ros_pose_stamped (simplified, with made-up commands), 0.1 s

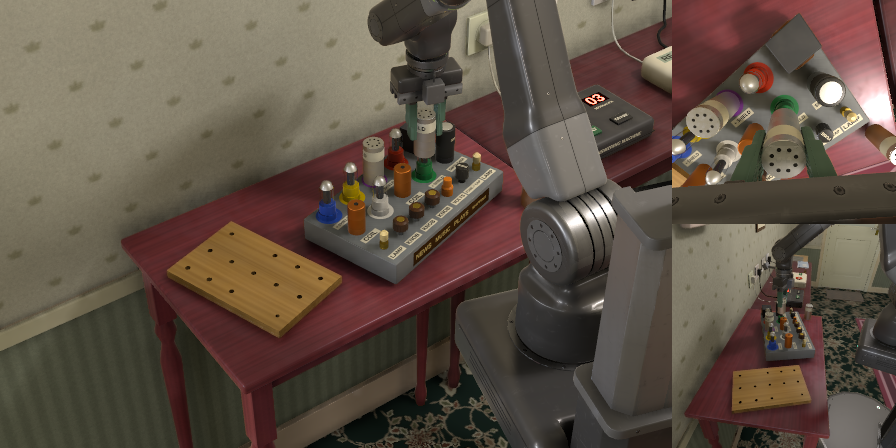R 528 45 946, 0 1 -100, 0 -100 -1, 35. Camera -954 607 2025, 75 -20 -63, -28 -96 -3
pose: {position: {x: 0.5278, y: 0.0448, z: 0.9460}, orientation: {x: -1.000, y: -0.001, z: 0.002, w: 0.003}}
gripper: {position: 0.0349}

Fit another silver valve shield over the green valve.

pose: {position: {x: 0.5282, y: 0.0447, z: 0.9171}, orientation: {x: -1.000, y: -0.001, z: 0.001, w: 0.003}}
gripper: {position: 0.0264}
